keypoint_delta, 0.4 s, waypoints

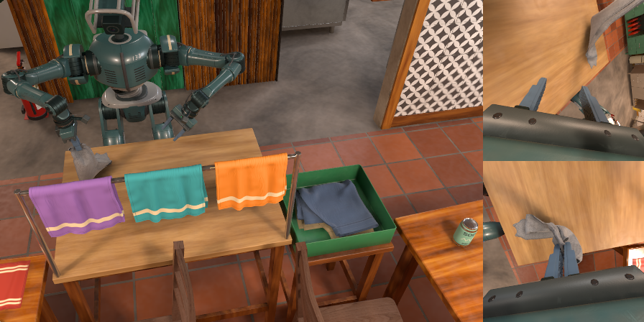R -627 1207 1331, 15 99 3, 21 0 -98, 5. L -289 1266 1493, -64 75 -13, -72 -53 45, 59. Base. Camera 2242, 1 69 72, 100 -1 0

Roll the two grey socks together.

R511480510499500495497500505 L503505496493487492495501516 B500500500
